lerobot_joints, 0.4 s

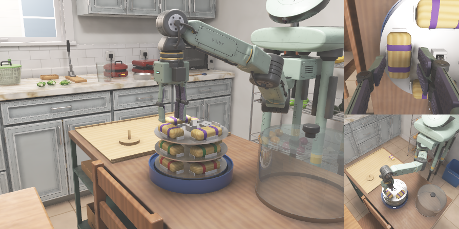R joints -38 115 84 47 74 111 77, 834 127 196, 0 0 -100, -100 1 0, 48. Torso joints 587. Base. Camera 1287 826 417, -53 -81 -26, -84 55 0
{"j1.pos": -37.8, "j2.pos": 115.4, "j3.pos": 84.0, "j4.pos": 46.8, "j5.pos": 74.4, "j6.pos": 111.2, "j7.pos": 77.1, "grip.pos": 40, "t1.pos": 587.1, "forward.pos": 0.0, "left.pos": 0.0, "turn_left.pos": 0.0}

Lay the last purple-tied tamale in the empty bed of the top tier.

{"j1.pos": -45.9, "j2.pos": 117.5, "j3.pos": 77.5, "j4.pos": 68.2, "j5.pos": 67.5, "j6.pos": 110.4, "j7.pos": 62.3, "grip.pos": 45, "t1.pos": 587.1, "forward.pos": 0.1, "left.pos": -0.2, "turn_left.pos": 0.0}
